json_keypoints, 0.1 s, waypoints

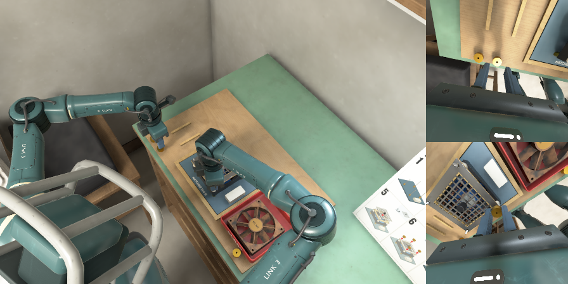R 426 -11 912, 0 0 -100, -77 -63 0, 22. L 481 234 875, 1 0 -100, -42 -91 0, 32. Base. Camera 39 -272 1854, 45 30 -84, 51 -86 -3
{"right": {"points": [426.4, -11.7, 1031.8, 442.3, 1.7, 911.8, 410.1, -24.7, 911.8]}, "left": {"points": [480.4, 234.0, 995.2, 470.2, 209.8, 875.2, 492.4, 257.4, 875.2]}, "base": [0.0, 0.0, 0.000]}

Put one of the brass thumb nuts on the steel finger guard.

{"right": {"points": [426.5, -12.0, 1030.8, 451.5, -6.9, 910.7, 400.8, -17.1, 910.9]}, "left": {"points": [480.7, 234.6, 995.4, 470.5, 210.5, 875.4, 492.6, 258.1, 875.4]}, "base": [0.2, 0.0, 0.000]}
